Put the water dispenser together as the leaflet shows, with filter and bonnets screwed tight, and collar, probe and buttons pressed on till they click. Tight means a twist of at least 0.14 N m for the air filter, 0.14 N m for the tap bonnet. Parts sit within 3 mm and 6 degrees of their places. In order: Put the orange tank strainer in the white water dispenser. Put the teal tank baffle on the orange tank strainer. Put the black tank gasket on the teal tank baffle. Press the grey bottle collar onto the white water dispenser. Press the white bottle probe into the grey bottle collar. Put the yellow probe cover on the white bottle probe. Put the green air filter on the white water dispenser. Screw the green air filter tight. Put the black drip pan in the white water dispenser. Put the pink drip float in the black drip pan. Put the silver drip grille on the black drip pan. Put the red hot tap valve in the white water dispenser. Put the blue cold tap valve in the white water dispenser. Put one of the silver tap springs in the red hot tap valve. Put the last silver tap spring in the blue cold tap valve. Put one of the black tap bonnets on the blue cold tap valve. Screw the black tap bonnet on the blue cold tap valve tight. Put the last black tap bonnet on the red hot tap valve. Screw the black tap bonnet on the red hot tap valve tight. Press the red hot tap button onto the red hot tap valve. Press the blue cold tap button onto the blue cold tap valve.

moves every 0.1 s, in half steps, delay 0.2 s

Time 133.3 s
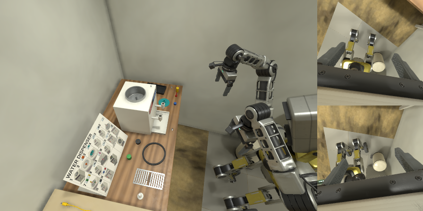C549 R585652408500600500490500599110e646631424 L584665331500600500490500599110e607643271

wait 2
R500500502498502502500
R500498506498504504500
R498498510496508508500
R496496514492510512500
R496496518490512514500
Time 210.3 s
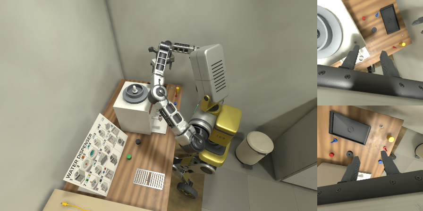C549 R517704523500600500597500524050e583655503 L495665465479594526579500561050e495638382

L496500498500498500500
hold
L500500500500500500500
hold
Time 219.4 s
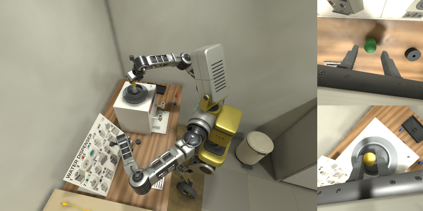C549 R455663437464585537571500571027e535637452 L444756354501600499538500593054e476681293

R500512500
R500510498
R500510500
R500512500
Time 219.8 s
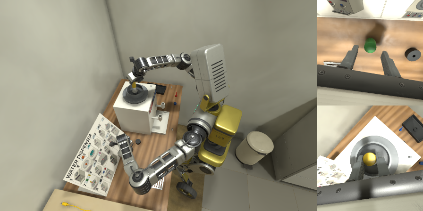C549 R455666438464586537571500570027e535637453 L444756354501600499538500593054e476681293

R500512500
R500510500
R500510500
R500512500
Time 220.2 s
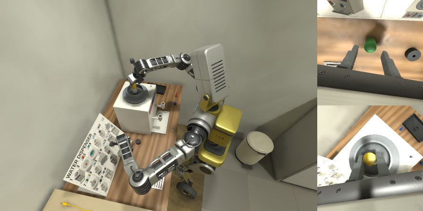C549 R455668438464585537571500571027e535638454 L444756354501600499538500593054e476681293

R500512500
R500512500
R500510502
R500510502
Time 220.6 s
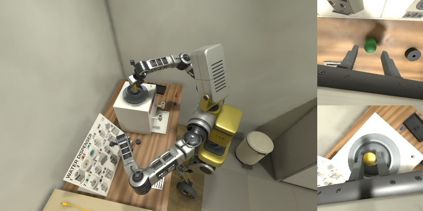C549 R455671438464585537571500571027e535639455 L444756354501600499538500593054e476681293

R500512500
R500512500
R500510500
R500510500
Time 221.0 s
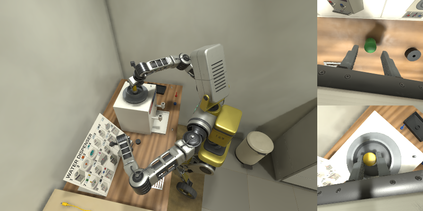C549 R455673438464586537571500571027e534640456 L444756354501600500538500593054e476681293

R500512500
R500508500
hold
hold
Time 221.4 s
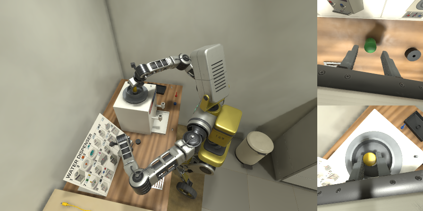C549 R455675438463585537571500571027e534641457 L444756354501600500538500593054e476681293

R500500500500500500500
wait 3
R498500500500500500515 L498512500
R498500500500500500513 L496526502502500502500
R500502500 L498532500
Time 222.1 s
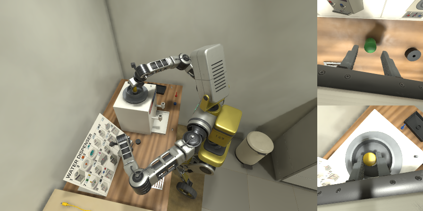C549 R455675438463585537571500570042e534641457 L443757354500600500538500593054e476681293

R502496500 L500530500500500500500
R500474500500500498500 L500526500
R500456500 L500520500
R500468498 L500510500
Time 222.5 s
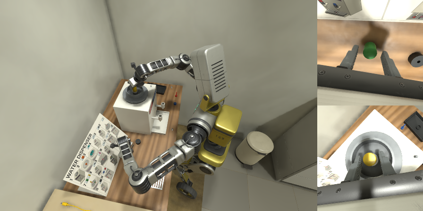C549 R455673438464585537571499570040e534640456 L443764354500600500538500593054e475683295

hold
hold
R500500500 L500500500500500500460
L500500500500500500460
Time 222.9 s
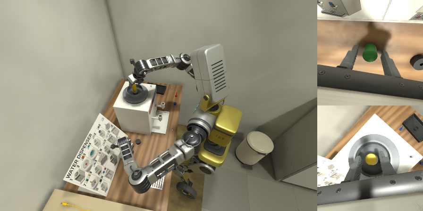C549 R455669438464586537571499571040e535639454 L443765354500600500538500593054e475683295

L500500500500500500460
L500500500500500500490
L500500500500500500490
L500500500500500500490
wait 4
R512486520496506498512 L500484500
R526474544490514494500 L500466498500496500500
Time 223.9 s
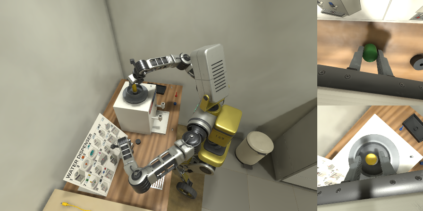C549 R455669438464585537571499571040e535638454 L443765354500600500538500593031e475683295

R538482572486520490500 L498450492500478500500
R544502592484526486500 L494440488500460498500
R542526602482528486500 L496436492500448498500
R536544600482528488500 L500434498500444498500
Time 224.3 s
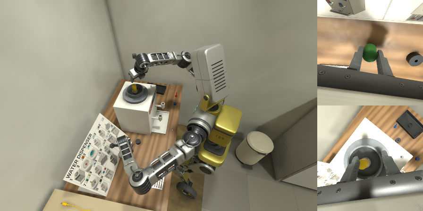C549 R460665447471589535577500564052e538637459 L443758353500600500531500595031e476682293

R532558596486530490500 L504434504500444498500
R528566592488530494500 L506434508500444498500
R524572588490528496500 L510436514500444498500
R522576586492528496500 L514438520500442498500e496480510
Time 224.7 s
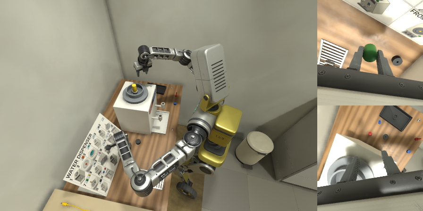C549 R468674469486595527589500545052e542643472 L443744352501600501490499600031e478678290

R520578584496526498500 L516440526500442498500
R520580582500526500500 L516440528500444498500
R520584580504526502500 L518442530500444498500
R518586578508524502500 L520444532502442498500
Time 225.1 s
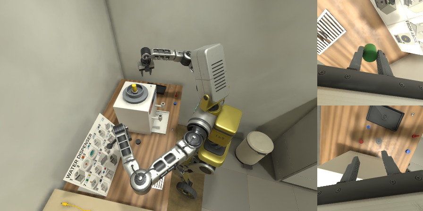C549 R474693491495597524597500523052e548654485 L446728357502600501444500583031e477674292

R518588576512524500500 L520446536502442500500
R518590572516524500500 L520446538500444500500
R520592570518524500500 L522448540500444498500
R520594568522522500500 L522448540500442498500e486472530
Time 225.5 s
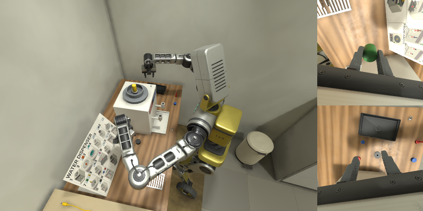C549 R478710506499596530600499506052e550661489 L450717364501600503417500556031e475671295

R520596566526522500500 L522450542502442500500e488466532
R522596560526522498500 L524452542502442500500
R524598552528520496500 L524452544500442500500
R524600542530520494500 L524454546500444500500
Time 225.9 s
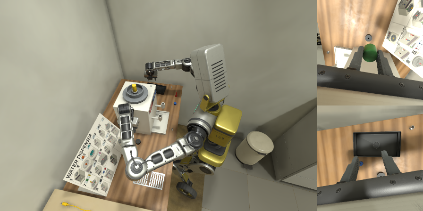C549 R482731521506589544599500488052e550671491 L455705373500600504401500515031e472665302

R520584528526518494500 L524456548500444500500
R516562514520514496500 L524458548500442500500
R508532504 L526458548500442500500
R502510500504502498500 L526460550502442500500
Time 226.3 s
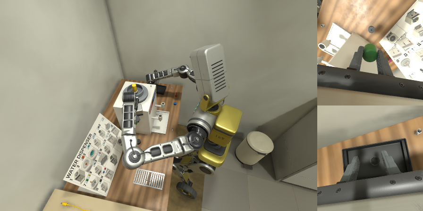C549 R487752531518578560596500472052e545684486 L460695383499600503404500472031e469659312

L526462552502444500500
L524464552500444498500e506458554
L524466554500442498500
L526468556500442500500
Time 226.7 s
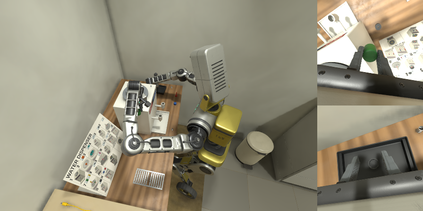C549 R488756531521575563595500469052e543687483 L466686394497600503425500434031e468652323

L526470558500444500500
L524472558500444500500
L524474560500442500500
L524478562500442500500
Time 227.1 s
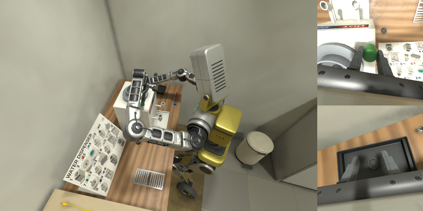C549 R488756531521575563595500469052e543687484 L471679406497600501460500408031e470643336

L524482562502444498500
L522486564502444498500
L522490566500444500500
L520496568500442500500
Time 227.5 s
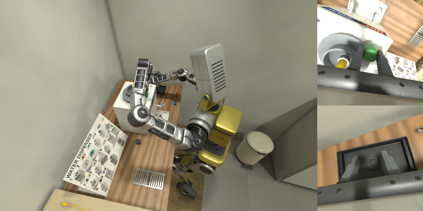C549 R488756531521575563595500469052e543687484 L477674420498600500503500400031e475637350

L518502568502442498500
L516510568502444498500
L512518568502444500500
L508526566502444500500
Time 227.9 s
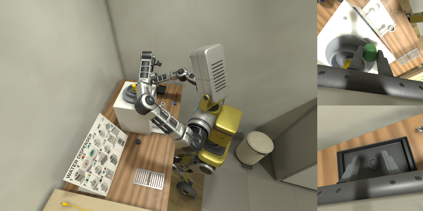C549 R489756531521575563595500469052e543687484 L481672435499600499546500411031e483635365

L504534562502444500500
L500540556502446500500
L498538544502454500500
L496530532502466500500
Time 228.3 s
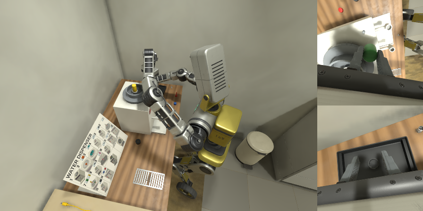C549 R488756531521575563595500469052e543687484 L483678450500600499579500439031e490638380

L496516516502482500500
hold
L500500500500500500500
hold
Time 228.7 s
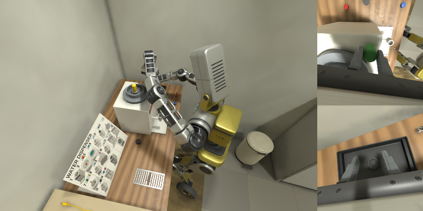C549 R488756531521575563595500469052e543687484 L483684457500600500592500462031e493643386

hold
hold
L502502500498500500500
hold
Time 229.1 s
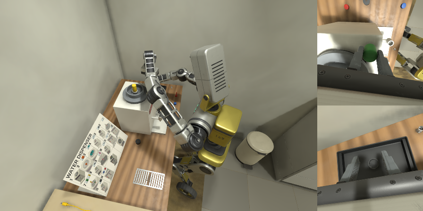C549 R488756531521575563595500469052e543687484 L482684457500600500592500462031e493643387

L502506502
L500510500
L500512500
L500510500
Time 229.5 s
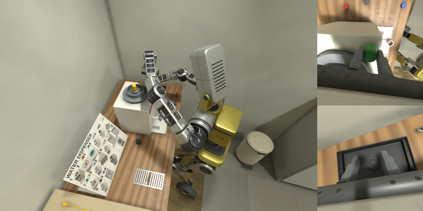C549 R488756531521575563595500469052e543687484 L483686457500600500592500462031e494643387

L500510500
L500512500
L500512500
L500512500
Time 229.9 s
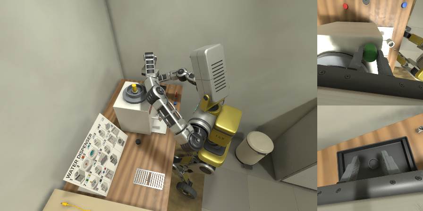C549 R488756531521575563595500469052e543687484 L483688457500600500593500462031e493644387

L502510500
L500500500
hold
hold
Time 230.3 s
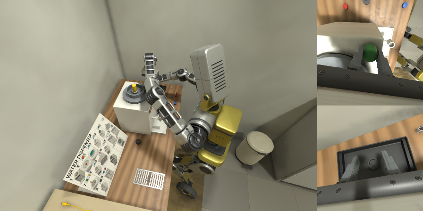C549 R489756531521575563595500469052e543687484 L483689457500600500593500462031e492644386

hold
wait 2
L502500500498544500500
L500500498498588500500
L500500498500602498500
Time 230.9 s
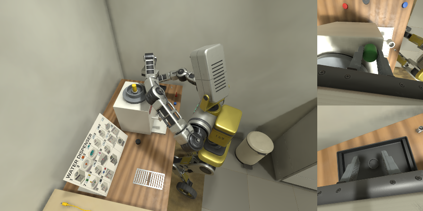C549 R488756531521575563595500469052e543687484 L483689457500600500591500458031e492644386

L500500498500602498500
L500500498498602498500
L500500498498602498500
L500500498498602498500
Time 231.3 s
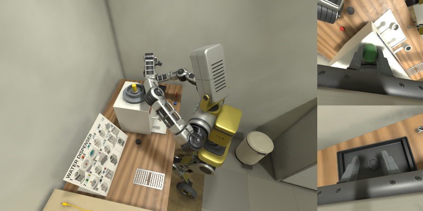C549 R488756531521575563595500469052e543687484 L483689457500600499535500406031e491646386

L498500498498602498500
L498500498500602500500
L498500500500602500500
L498500500498602500500
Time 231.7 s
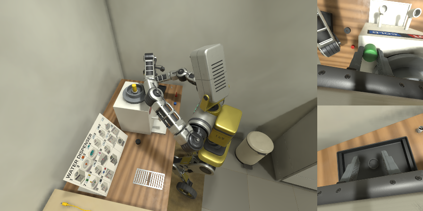C549 R489756531521575563595500469052e543687484 L483689457501600499459499409031e490648387

L498500500500602500500
L498500500500604498500
L498500500500604498500
L498500500500602498500
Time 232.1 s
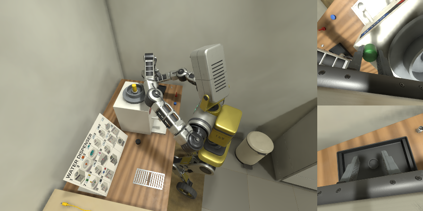C549 R489756531521575563595500469052e543687484 L483689457500600499407500464031e490649387

L498500502500602498500
L498500502500602498500
L498500502500602498500
L498500502500602496500
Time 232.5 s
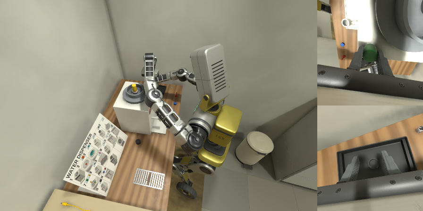C549 R489756531521575563595500469052e543687484 L483689457499600498409500541031e490651388

L500500502500604496500
L500502502500604498500
L500502502500602498500
L500502502500602498500
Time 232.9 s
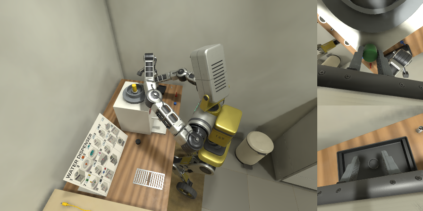C549 R488756531521575563595500469052e543687484 L483689457500600499464501593031e489652388

L500502502500602498500
L500502502498602498500
L502502502498604498500
L502502502500604498500
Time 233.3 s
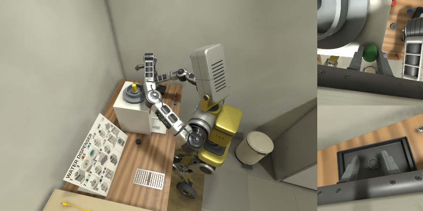C549 R489756531521575563595500469052e543687484 L483689457500600499540501591031e489653388

L502502502500596498500
L502502500500560500500
hold
hold
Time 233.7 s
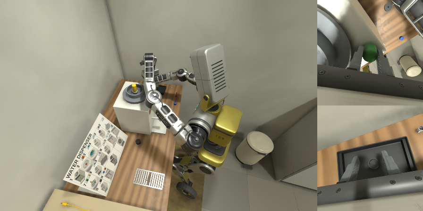C549 R488756531521575563595500469052e543687484 L483689457500600499591501542031e489653389

hold
L500500500500500500515
L500500500500492500510
L500500500500452500500
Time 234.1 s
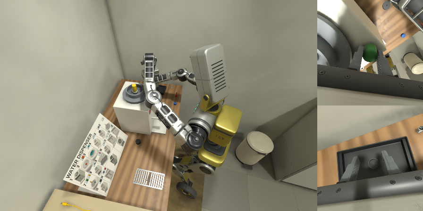C549 R488756531521575563595500469052e543687484 L483689457500600499592501538031e489653388

L500500498500414500500
L500500500502398500500
L500500500502394500500
L500500500500392500500
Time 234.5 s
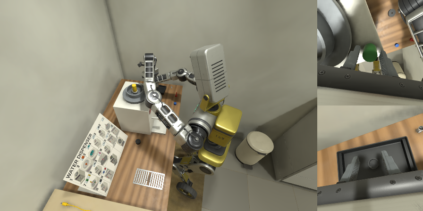C549 R488756531521575563595500469052e543687484 L483689457500600499567501574041e489653388

L500500500500394502500
L500500500500394502500
L500500500500394500500
L500500500500394500500
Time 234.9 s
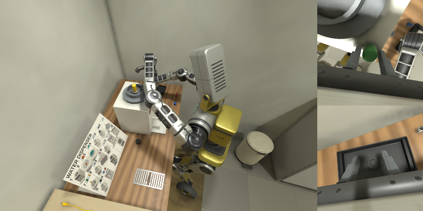C549 R488756531521575563595500469052e543687484 L483689457500600499492501600041e489653388

L500500500500394500500e504486498
L500500500500394502500
L500498500500394502500
L500500500502394500500
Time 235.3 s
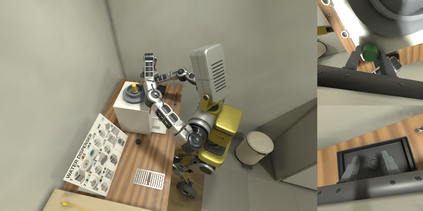C549 R488756531521575563595500469052e543687484 L483689457500600499422501563041e489651388

L498500500502394500500
L498500500500394500500
L502500500500394500500
L502500500500394502500
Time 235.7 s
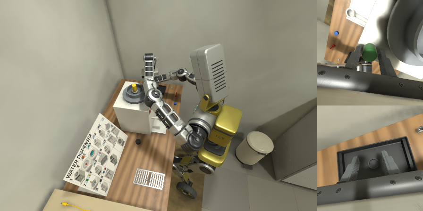C549 R488756531521575563595500469052e543687484 L482689457500600500401500486041e489649387

L500500500500394502500
L500500500500394500500
L500500500500394500500
L500500500500394500500
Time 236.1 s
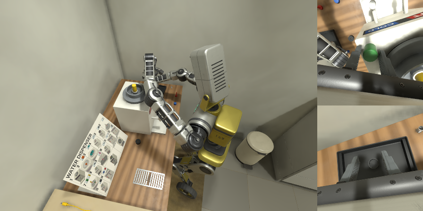C549 R488756531521575563595500469052e543687484 L483689457500600499442499419041e490648387

L500500500500394500500
L500500500500394500500
L500500500500394502500
L500500500500394502500
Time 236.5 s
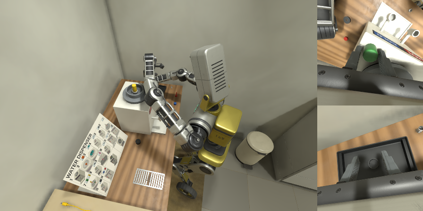C549 R488756531521575563595500469052e543687484 L483689457500600499519499402041e491647387

L500500500500394500500
L500500500500394500500
L500500500500400500481
L500500500500438500500
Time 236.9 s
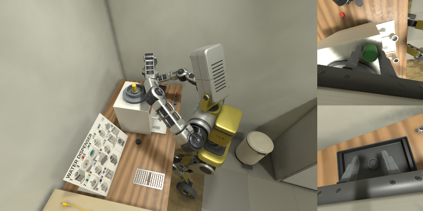C549 R488756531521575563595500469052e543687484 L483689457500600499584500446041e492645387

L500500500500486500500
L500500500500542500500
L500500500500586498500
L500500500500604498500
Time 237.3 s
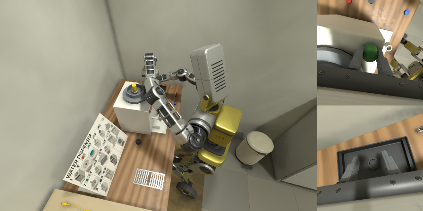C549 R488756531521575563595500469052e543687484 L483689457500600499597500475030e492645387

L500500500500606500500
L498500500500606498500
L498500500498608498500
L498500500498606500500
